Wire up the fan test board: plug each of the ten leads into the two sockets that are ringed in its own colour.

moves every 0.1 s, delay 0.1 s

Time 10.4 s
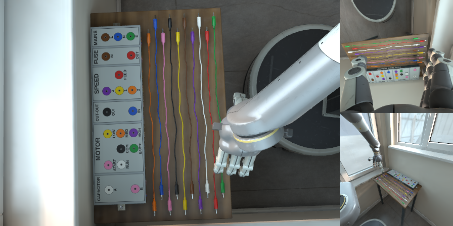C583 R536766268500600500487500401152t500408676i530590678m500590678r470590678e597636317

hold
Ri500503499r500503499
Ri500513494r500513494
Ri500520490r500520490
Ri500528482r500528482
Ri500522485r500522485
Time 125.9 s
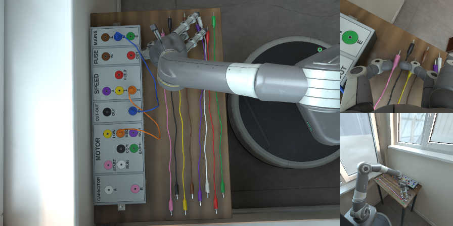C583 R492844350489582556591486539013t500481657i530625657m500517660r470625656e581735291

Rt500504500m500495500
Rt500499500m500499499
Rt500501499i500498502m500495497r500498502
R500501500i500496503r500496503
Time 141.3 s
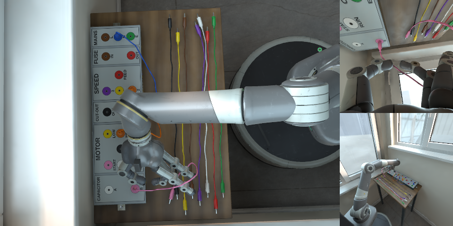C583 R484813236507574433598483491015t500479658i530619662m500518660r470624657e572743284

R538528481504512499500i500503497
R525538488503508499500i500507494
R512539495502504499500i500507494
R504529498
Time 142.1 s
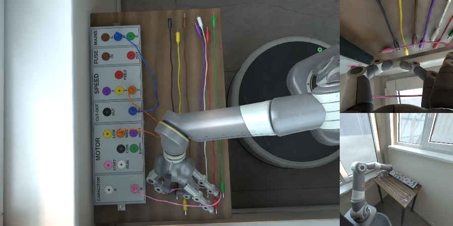C583 R498833228497577437595483475015t500479658i530624657m500518660r470624657e588735281

R500500500
hold
hold
R498497509508499502500m500499500
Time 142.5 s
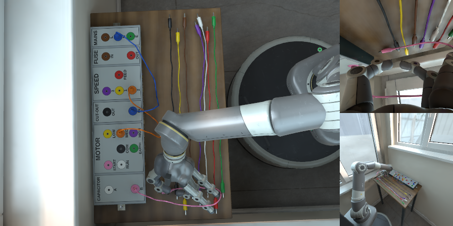C583 R498833228497577437595483475015t500479658i530625657m500518660r470624657e588735281

R496493518517497504500t500501500
R495490522521496505500
R494491523522495505500
R493491523523495504500
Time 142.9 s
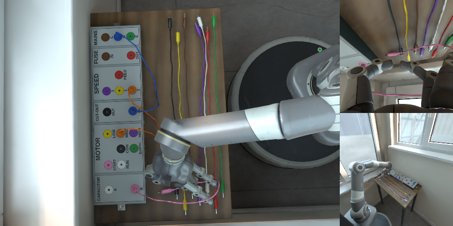C583 R496830238495592461597496477014t500480658i530625657m500517660r470624657e592734279

R493492523523495503500e506508476
R494493520521495503500e506511471
R496494516518496502500e505511474
R497496510511498501500e502507484
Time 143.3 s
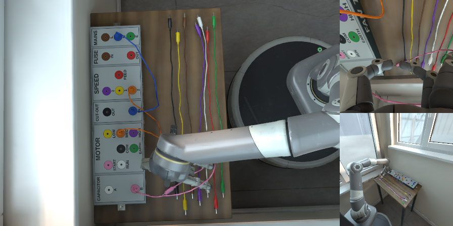C583 R494827246492599486599505484013t500480658i530624657m500517660r470625657e594737271

Re501503494
R500500501
hold
R498499501
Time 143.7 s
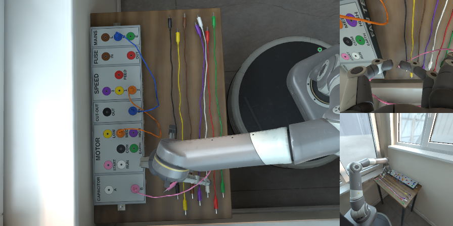C583 R493827248492599492599507486013t500480658i530624657m500517660r470625657e595739268

R489496502501500501500e495508489
R478492504502500503500e492516479
R473488503504500506500e493519475
R473483504505501508500e495518477
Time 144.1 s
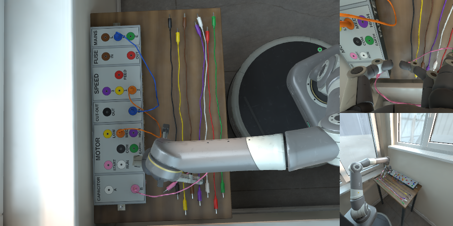C583 R487824250489599495598510486013t500480658i530625657m500517660r470625657e593742263

R476478503505501508500e497515481
R479476503505501507500e497513484
R483477502504500505500e495509491
R487481501502500503500e493505499
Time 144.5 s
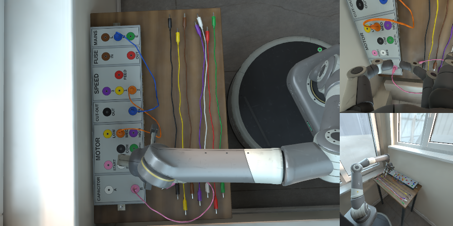C583 R476814251478598503597522486013t500480658i530625657m500517660r470625657e590749254

R492489502
R497497501500500501500
hold
hold
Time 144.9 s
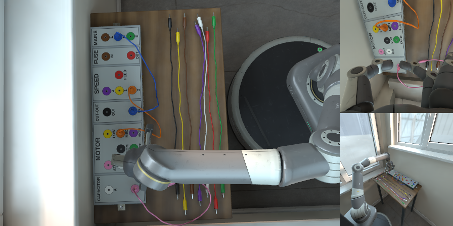C583 R473810251476597504596524486013t500480658i530625657m500517660r470625657e588751254

R504495498501494501500t500498500m500502500
R509491494503488502500
R513489491505483502500
R515491490507478503500
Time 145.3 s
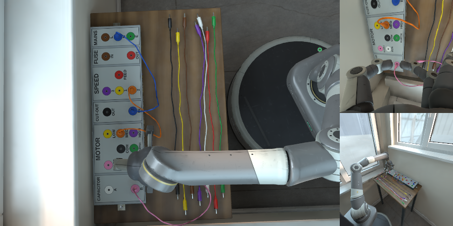C583 R477807249474596504596526503017t500479658i530625657m500519660r470625657e593747255

R517495489509474503500
R518498488510473503500
R516501488510473503500
R516502489511474503500
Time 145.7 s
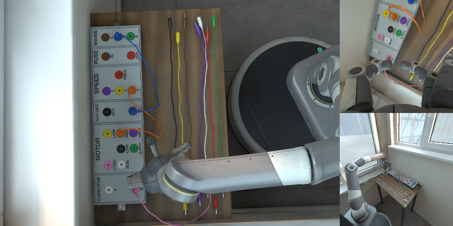C583 R483806245468594505587528540017t500478658i530625657m500519660r470625657e601742258

R515505490511474503500
R515508490512473503500
R514510491512473503500
R512511492512474503500
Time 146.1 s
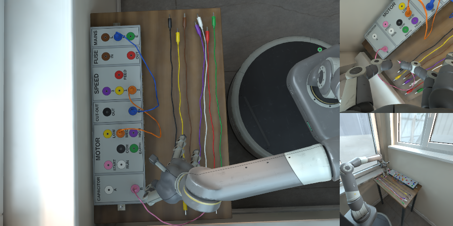C583 R490809240460591506557520580017t500478658i530625657m500519660r470625657e612736264

R510515493513474503500
R509519494514474502500
R508522495514475502500
R507525495513477503500
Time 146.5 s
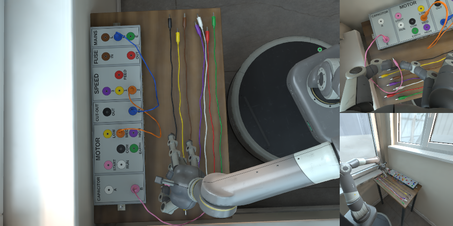C583 R494816237454589507524505597017t500478658i530625657m500519660r470625657e615734267

R507529495509484502500
R507532495505492501500
R503527498
R501519499
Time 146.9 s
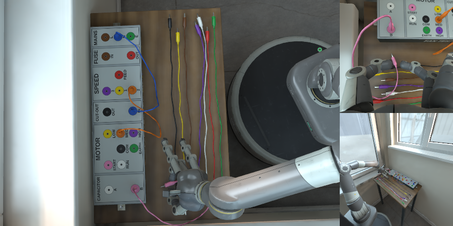C583 R497829235450586508504493600017t500478658i530625657m500519660r470625657e617735265

R500509501
hold
hold
R500500500
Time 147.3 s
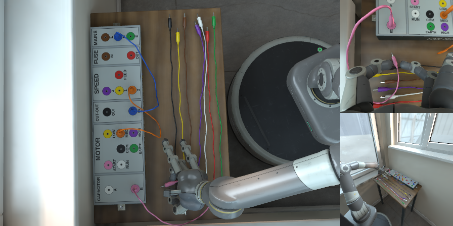C583 R497832235450586508504493600017t500478658i530625657m500519660r470625657e617736263

R500501500
R501507500500502500500
R501515501500504500500
R501520501500503500500
R501520501500502500500
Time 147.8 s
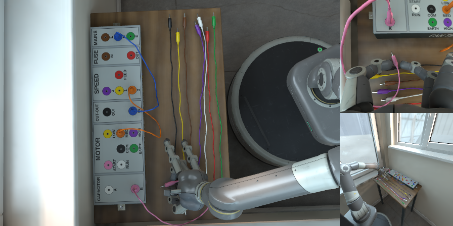C583 R497837235450586510508493599017t500478658i530625657m500519660r470625657e616738261

R501516501
R500511500
R500506500
hold
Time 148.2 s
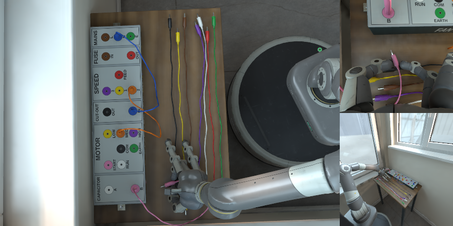C583 R497843236451586511509493599017t500478658i530625657m500519660r470625657e615740257

R501500500
Rt500505500m500496500
Rt500506500m500495500
Rm500495500
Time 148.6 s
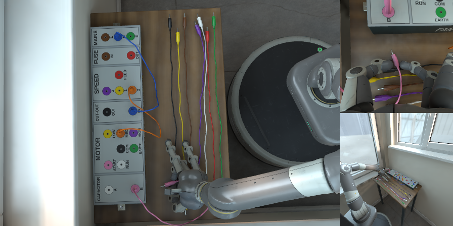C583 R497843236451586510509493599014t500480658i530625657m500518660r470625657e615740257

Rt500504500m500495500
Rt500499500m500499500
Rt500502497i500498501m500494496r500497503
Rt500505496i500494505m500491494r500493506
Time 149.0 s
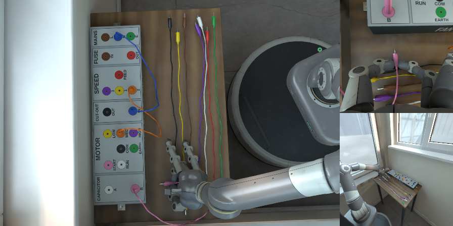C583 R497843235451586510509493599007t500483658i530624657m500514660r470625657e615740257

Rt500505497i500492506m500491496r500493506
R500499500i500492506m500492497r500493506
R500494500i500492506m500492496r500492506
R500488500t500506497i500492505m500491495r500492506
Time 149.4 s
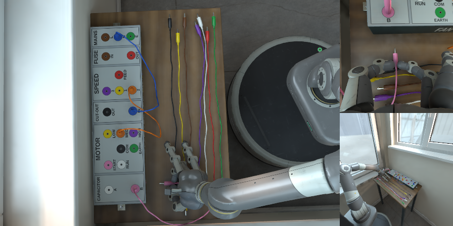C583 R497843236451586511509492599005t500484658i530616664m500512659r470620661e615740257

R499483500t500507497i500492505m500490495r500492506
R499479500t500508496i500492505m500489494r500492505
R500480500i500493504m500488494r500492505
R501484500t500509495i500493504m500487493r500492505
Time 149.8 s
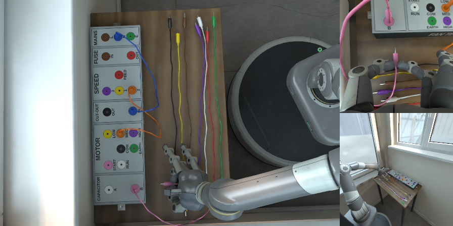C583 R497834235451586510509493599005t500484658i530606671m500512660r470608669e617738261

R500490500i500494504r500492505
R499494500t500510495i500495503m500486492r500493504
Rt500510494m500485491
R500499500t500511494i500497501m500484491r500497501
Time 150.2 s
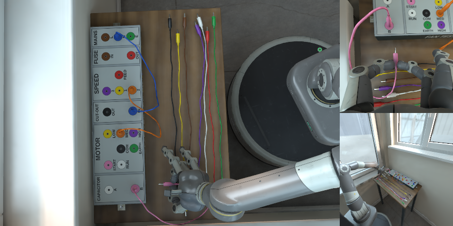C583 R497831235451586510509493599004t500484658i530600674m500512660r470601674e618737262

Rt500511493i500497501m500483490r500497501
Rt500512493r500497501
R500502500i500498501m500482489r500497501
R500509500
R500517500
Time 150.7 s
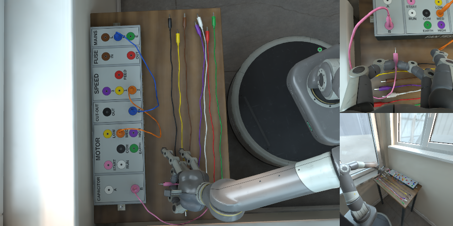C583 R497832235451586510509493599004t500484659i530596675m500512660r470596675e618737262

R500521500
R500522501
R500519501
R500515501t500513492m500481489r500498501
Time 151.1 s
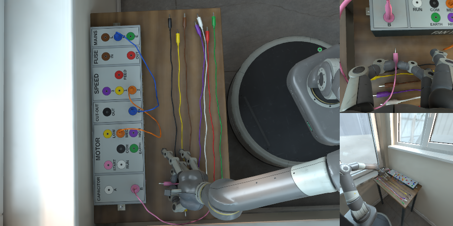C583 R497840235451586511509492599004t500484659i530595676m500512660r470597675e616739258

R500513502t500509494i500507497m500486492r500502499
Rt500503497i500520489m500496497r500512494
Rt500499499i500522486m500503500r500522486
Rt500498499i500520486m500504500r500521486
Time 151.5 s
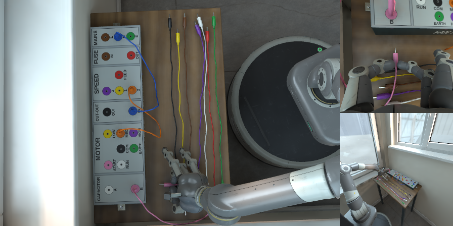C583 R497842235452586514508488599004t500484658i530608670m500512660r470606670e616742255

Ri500513490m500504500r500515489
Ri500508493r500512490
R499499500m500501500r500508492
R497500500r500502498
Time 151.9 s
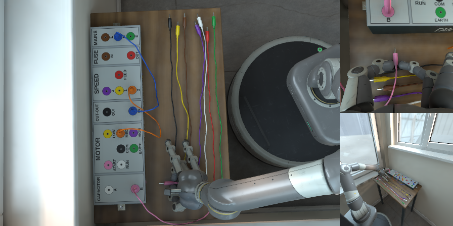C583 R497844236451586511509492599010t500482657i530624658m500516660r470628654e615741256

Ri500501499r500498502
Rr500498501
R500499500
Rt500505500m500495500
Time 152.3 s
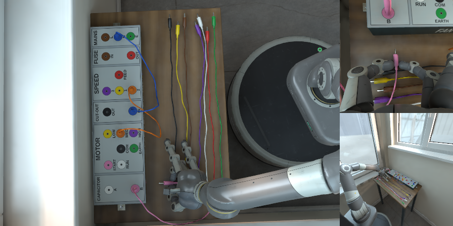C583 R496844236451586511509493599010t500482657i530625656m500516660r470624658e615741256

Rr500502498
Rm500495500
Rt500499500m500499500
Rt500503498i500497503m500493496r500501499
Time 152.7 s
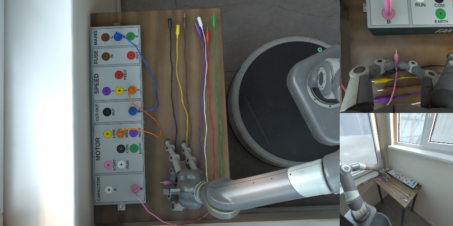C583 R496843236451586511509493599004t500485658i530625657m500513661r470621660e615741256

Rt500507495i500494505m500486491r500498502
Rt500509494i500493506m500486491r500494505
Rt500510494i500492506m500484491r500493506
R500497500t500511494i500492506r500491507
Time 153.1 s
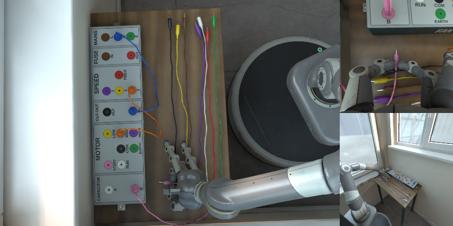C583 R496843236451586511509492599004t500485658i530619661m500513660r470620661e615741256

R500492499i500492506m500482490r500491507
R500486499t500512493i500492505m500482489r500492505
R499480500i500492505m500481488r500496503
R499479501t500509494i500492505m500486492r500498501
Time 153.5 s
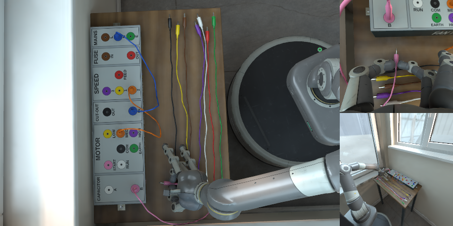C583 R496839235451586511509493599004t500485658i530609668m500512660r470609670e616740258

R500482501t500506496i500492505m500491495
R500486500i500492505
R500492500i500492504r500497502
R500497500r500495503
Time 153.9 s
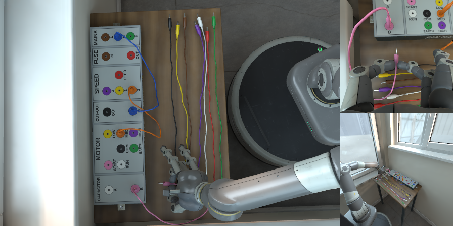C583 R496831235451586510509493599004t500485658i530600674m500513660r470608670e617737261

R500499500
Ri500497501r500498501
Rr500498501
hold
R498495501497502500500t500508495i500501500m500488493
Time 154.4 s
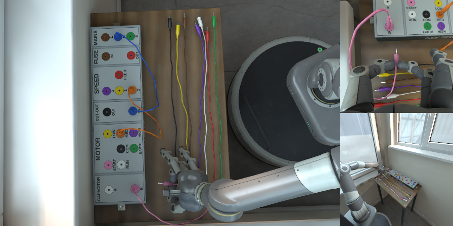C583 R496831235451586510509493599004t500485658i530594676m500513660r470603673e617737261

R494487503493506501500t500509494i500501500m500487492r500499500
R490480505488510502500m500486492r500498501e496491516
R488477505483513502500t500510494m500484491
R487475505480515502500t500512492m500481489r500497501
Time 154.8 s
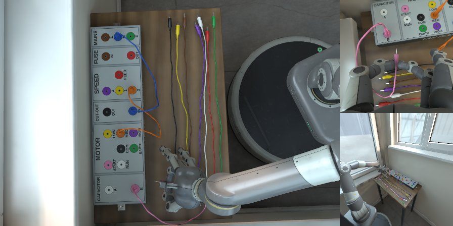C583 R493825236450586504520507598004t500485658i530595676m500513660r470601674e616735265

R487474505478517502500t500514491m500479487r500498501
R488475505477518501500t500516490i500499500m500476485r500498501
R489477506477517499500t500517488m500474482r500497501
R489479505477517498500t500519487m500471480r500498501
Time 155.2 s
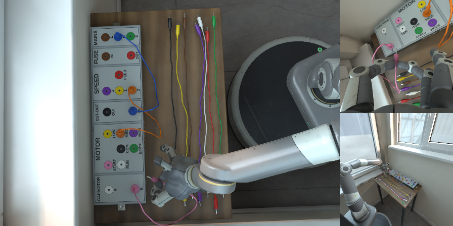C583 R488814238448584489544538581004t500485659i530595676m500512661r470598675e615731274

R488480505477517497500m500471479
R487481505477516496500r500498500
R486483506476516495500r500498500
R485485507476516495500
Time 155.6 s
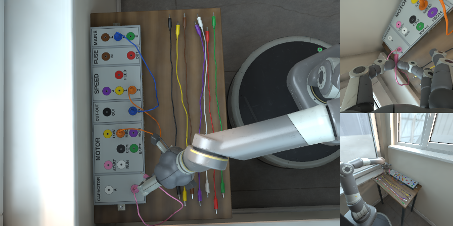C583 R482805240447580473564559549004t500485659i530594676m500512661r470595676e613728282

R484486506477515494500
R482488507478514492500
R480491507477514491500
R479494508477514490500
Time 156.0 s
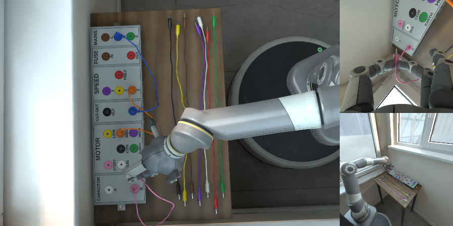C583 R475799243448574458578561510004t500485659i530594676m500512661r470595676e608728285

R479495508477514490500
R478497508477513489500
R476497509477512488500
R474499510477512486500
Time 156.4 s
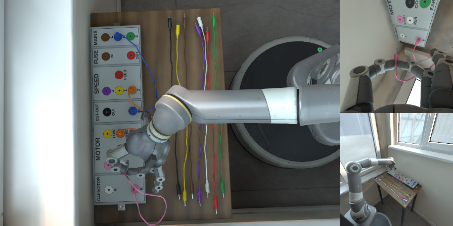C583 R465797246449566444586544473004t500485659i530594676m500512661r470595676e598731283

R474501509477511486500
R475507508478510486500
R477517509479509485500
R482526507483507488500
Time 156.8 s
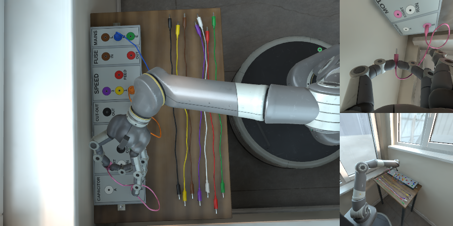C583 R452800250454555430585505448004t500485659i530594676m500512661r470595676e579740280

R488530504489505492500
R495530502494503496500
R498531501
R500530500t500517489i500499501m500474482r500498501
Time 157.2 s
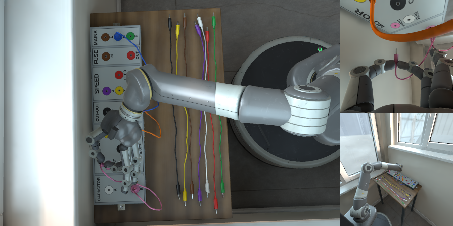C583 R449813251454550427582492443004t500485659i530594676m500512661r470595676e571745279

R500528500t500514492i500495502m500479487r500494503e492509494
R500524500t500510494m500484491e492509494
R500519500i500498501r500498501e494507496
R501513500i500502499r500502499
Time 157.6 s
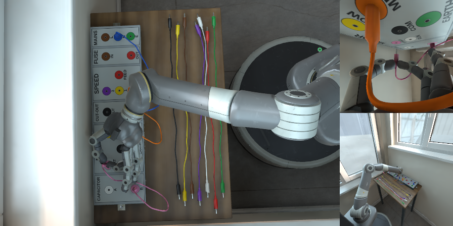C583 R449823251454550427582493443003t500485659i530590678m500512661r470590678e568748277

hold
R500501500i500503499r500503499
hold
hold
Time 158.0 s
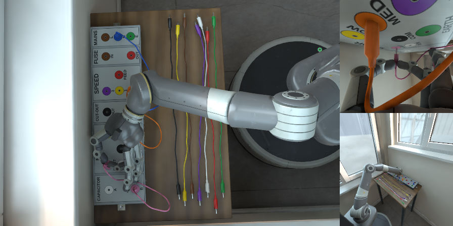C583 R449825251454550427582493443003t500485659i530594677m500512661r470594677e567749277

hold
R500501500
R499502500501500501500
R499503500
R500503500
R500503500
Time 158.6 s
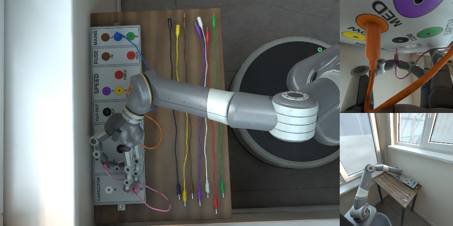C583 R449826251454551427582494443003t500485659i530595677m500512661r470594677e567750277

R500503500
R500504500499500499500t500512492m500481488r500501499
R500504500498499497500t500514491m500479486
R501505499498499496500t500516490m500476484
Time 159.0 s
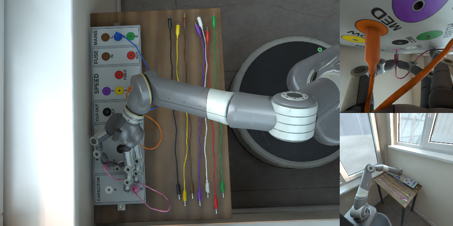C583 R449827251454550427582493443003t500485659i530594677m500512661r470594677e567750277

R501506499498500496500t500517488m500473481
R502507499t500519487m500471479
R502507498t500520486m500470478
R501505498
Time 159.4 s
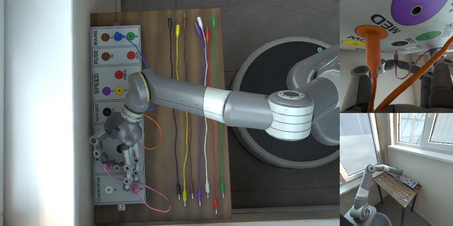C583 R449828251456550426582488444003t500485659i530594677m500512661r470594676e565751277

hold
hold
R500500500500500500500
hold
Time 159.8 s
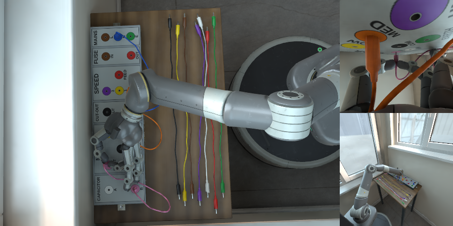C583 R449828251456550426582488444003t500485659i530594677m500512661r470594676e565751277

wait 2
Rt500519487i500502499m500471479r500502500
Rt500512491i500512494m500481487r500511495
Rt500501497i500517491m500496496r500522488
Rt500496499i500526483m500504499r500522486
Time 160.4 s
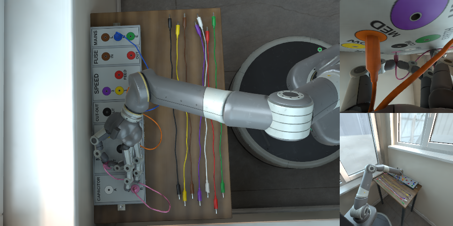C583 R449828251456550426582488443003t500485659i530597675m500512661r470598675e565751277

Rt500496499i500520486m500505499r500520485
Rt500495500i500511491m500506500r500510492
Rt500498500i500505495m500503500r500507494
Ri500504496
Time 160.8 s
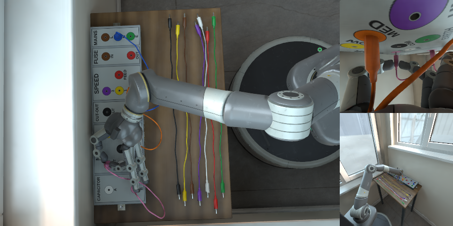C583 R449828251456550426582488444012t500481658i530621661m500517660r470623658e565751277

R500500499502499498500i500503497m500499500r500501499
R499498496507497493500i500503497
R499497493511496489500i500503497
R498495494513496489500i500503497
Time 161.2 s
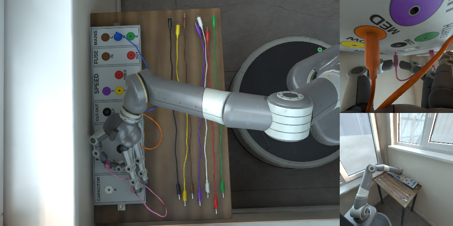C583 R449828251460556427582487445012t500481658i530619662m500517660r470624658e565752277

R498495496512497491500i500506494
R499497498507499495500
hold
hold
